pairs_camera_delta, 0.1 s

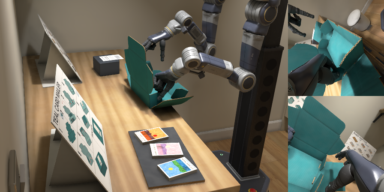R 39 -189 1720, -25 92 31, -92 -13 -36, 96, tips 15 -9 124, 24 102 125, 6 102 126, -10 40 66, -21 39 59. L 64 6 1539, -45 89 9, 38 28 -88, 0, tips 17 -44 123, 16 -55 126, 6 -45 63, -10 -42 56, -22 -41 51. Base. Camera 1544, 3 -90 -43

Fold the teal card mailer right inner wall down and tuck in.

R: position x=-1 y=-12 z=+20 rotation rx=-1.9 ry=+6.9 rz=+5.2 grip=+1 thumb thumb_x=+0 thumb_y=+0 thumb_z=+0 index index_x=+0 index_y=+0 index_z=+0 middle middle_x=+0 middle_y=+0 middle_z=+0 ring ring_x=+0 ring_y=+0 ring_z=-1 little little_x=+0 little_y=+0 little_z=+0 | L: position x=+0 y=+6 z=+1 rotation rx=+0.0 ry=+0.2 rz=-0.7 thumb thumb_x=+3 thumb_y=-29 thumb_z=-15 index index_x=+6 index_y=+31 index_z=-17 middle middle_x=+0 middle_y=+0 middle_z=+0 ring ring_x=+0 ring_y=+0 ring_z=+0 little little_x=+1 little_y=+1 little_z=+1
